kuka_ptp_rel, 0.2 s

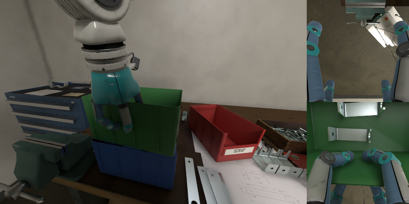R joints 115 36 -107 121 -90 66 108, 369 -105 201, 24 -16 -96, -97 4 -24, 21, tips 0 -17 123, 18 0 124, 0 17 123, -17 0 123. L joints 101 49 -74 88 -72 97 -28, 476 157 357, 0 0 -100, 0 -100 0, 126, tips 0 73 123, 73 0 123, 0 -73 123, -73 0 123. Torso joints 541. Head -32 20. Camera 155 -49 326, 80 -50 -34, -53 -85 0

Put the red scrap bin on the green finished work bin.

R: PTP_REL {A1 1.89, A2 0.65, A3 0.17, A4 0.14, A5 2.13, A6 -0.08, A7 -1.10}
R: GRIP(33.0)
R: SET_thumb({thumb_x 0.0, thumb_y -8.1, thumb_z 0.0})
R: SET_index({index_x 7.5, index_y 0.0, index_z 0.3})
R: SET_middle({middle_x 0.0, middle_y 9.3, middle_z -0.1})
R: SET_ring({ring_x -9.3, ring_y 0.0, ring_z -0.1})
L: PTP_REL {A1 0.00, A2 0.08, A3 0.02, A4 0.16, A5 0.01, A6 -0.02, A7 0.09}
